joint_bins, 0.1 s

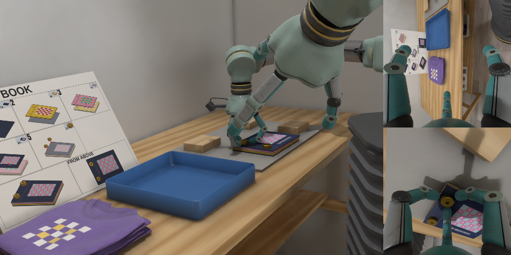R joints 89 62 -92 105 -125 106 -51, 464 -355 29, -1 0 -100, -49 -87 0, 34, tips 0 -25 132, 21 13 133, -22 13 132. L joints 139 -9 112 116 20 133 33, 405 289 283, 33 -66 -68, -91 -2 -41, 142, tips 0 82 147, 71 -41 147, -71 -41 147. Torso joints 258. Base. Camera 441 946 411, 13 -96 -24, -99 -12 -5

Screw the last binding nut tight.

131 128 123 128 131 125 90 60 128 128 128 128 128 128 128 128 128 128 128 128 128 128 128 128 255 128 128 128 128 128 128 128 128 128 128 128 128 128
